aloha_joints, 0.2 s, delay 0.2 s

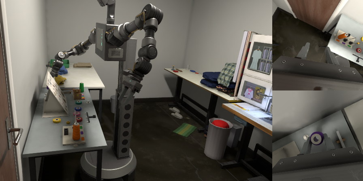R joints 31 51 -51 93 -50 -47 -67, 525 -415 119, 41 -11 -90, -27 -96 0, 40. L joints 29 124 -101 102 10 18 -84, 166 753 354, 49 9 -87, 18 -98 0, 53. Torso joints 925. Base. Camera 514 1715 750, -38 -87 -31, -93 37 9
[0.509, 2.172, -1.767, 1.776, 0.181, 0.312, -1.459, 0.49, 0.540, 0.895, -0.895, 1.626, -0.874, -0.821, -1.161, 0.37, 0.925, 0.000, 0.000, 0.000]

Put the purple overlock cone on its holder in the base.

[0.508, 2.174, -1.764, 1.777, 0.180, 0.313, -1.458, 0.49, 0.726, 0.926, -0.926, 1.913, -1.360, -0.877, -0.603, 0.32, 0.924, 0.000, 0.000, 0.000]
